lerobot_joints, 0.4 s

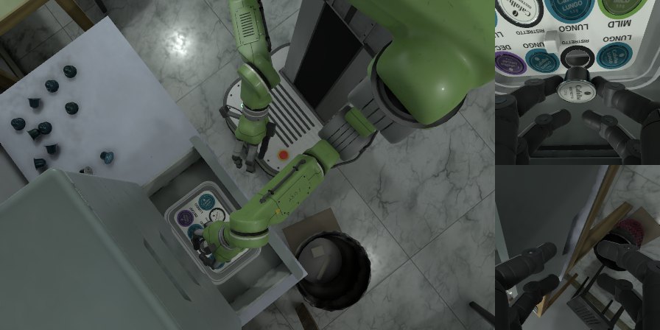R joints -61 -50 50 105 11 -79 -121, 296 100 112, 45 45 -77, -75 -27 -60, 38, tips 18 -27 146, 18 27 147, -18 27 146, -18 -27 146. L joints 5 -29 53 85 36 -96 -73, 525 205 103, 50 -7 -87, 15 99 0, 23, tips 19 19 147, 18 -20 147, -18 -14 145, -18 12 145. Torso joints 706. Base. Camera 371 178 1230, -5 -6 -100, -78 63 0
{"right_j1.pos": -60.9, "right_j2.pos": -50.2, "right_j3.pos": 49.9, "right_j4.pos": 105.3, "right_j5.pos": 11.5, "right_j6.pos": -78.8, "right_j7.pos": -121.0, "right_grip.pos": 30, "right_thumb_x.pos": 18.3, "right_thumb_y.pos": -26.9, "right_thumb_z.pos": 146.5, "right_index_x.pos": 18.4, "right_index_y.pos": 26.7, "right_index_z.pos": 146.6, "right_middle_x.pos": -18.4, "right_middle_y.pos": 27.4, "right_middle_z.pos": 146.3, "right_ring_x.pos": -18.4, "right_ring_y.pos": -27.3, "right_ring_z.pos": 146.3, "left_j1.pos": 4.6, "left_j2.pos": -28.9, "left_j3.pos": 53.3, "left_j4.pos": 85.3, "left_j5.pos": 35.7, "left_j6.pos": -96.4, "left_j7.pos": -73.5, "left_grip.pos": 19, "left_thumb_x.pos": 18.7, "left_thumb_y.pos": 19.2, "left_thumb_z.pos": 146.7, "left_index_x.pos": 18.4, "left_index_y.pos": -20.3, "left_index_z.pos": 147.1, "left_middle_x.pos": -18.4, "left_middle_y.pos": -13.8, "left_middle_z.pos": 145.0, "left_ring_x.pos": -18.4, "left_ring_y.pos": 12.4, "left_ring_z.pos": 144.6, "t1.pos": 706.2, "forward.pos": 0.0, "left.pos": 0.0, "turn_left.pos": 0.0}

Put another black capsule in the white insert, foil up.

{"right_j1.pos": -65.7, "right_j2.pos": -42.8, "right_j3.pos": 53.2, "right_j4.pos": 95.3, "right_j5.pos": 9.9, "right_j6.pos": -91.0, "right_j7.pos": -113.4, "right_grip.pos": 30, "right_thumb_x.pos": 18.1, "right_thumb_y.pos": -26.6, "right_thumb_z.pos": 146.4, "right_index_x.pos": 18.4, "right_index_y.pos": 26.6, "right_index_z.pos": 146.5, "right_middle_x.pos": -18.4, "right_middle_y.pos": 27.5, "right_middle_z.pos": 146.2, "right_ring_x.pos": -18.4, "right_ring_y.pos": -27.4, "right_ring_z.pos": 146.2, "left_j1.pos": 4.6, "left_j2.pos": -29.1, "left_j3.pos": 53.3, "left_j4.pos": 85.6, "left_j5.pos": 35.7, "left_j6.pos": -96.1, "left_j7.pos": -73.6, "left_grip.pos": 7, "left_thumb_x.pos": 18.7, "left_thumb_y.pos": 14.3, "left_thumb_z.pos": 145.3, "left_index_x.pos": 18.4, "left_index_y.pos": -11.6, "left_index_z.pos": 144.7, "left_middle_x.pos": -18.4, "left_middle_y.pos": -13.7, "left_middle_z.pos": 145.0, "left_ring_x.pos": -18.4, "left_ring_y.pos": 12.3, "left_ring_z.pos": 144.7, "t1.pos": 706.2, "forward.pos": -0.1, "left.pos": 0.0, "turn_left.pos": 0.0}
